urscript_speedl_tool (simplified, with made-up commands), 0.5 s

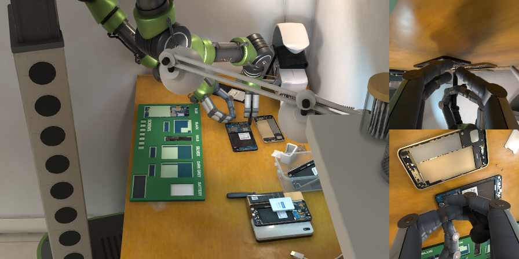R 169 1009 1470, -2 98 -20, -2 -20 -98, 0, tips 0 4 125, 12 -1 128, -12 4 128. L 110 1027 1499, 65 57 -51, 65 -7 75, 4, tips 0 11 146, 12 -10 147, -12 -10 147. Base. Camera 1054, 0 58 81, 100 0 0

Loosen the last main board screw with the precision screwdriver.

right: speedl(in_tool([-0.025, 0.015, 0.004, -0.02, 0.42, -2.18]), a=5)
right: rq_move(255)
right: set_thumb([0.000, 0.000, 0.000])
right: set_index([0.000, 0.000, 0.000])
right: set_middle([0.000, 0.000, 0.000])
left: speedl(in_tool([0.000, 0.000, 0.000, 0.00, 0.00, 0.00]), a=5)
left: rq_move(246)
left: set_thumb([0.000, 0.000, 0.000])
left: set_index([0.000, 0.000, 0.000])
left: set_middle([0.000, 0.000, 0.000])
set_base([0.000, 0.000, 0.000])
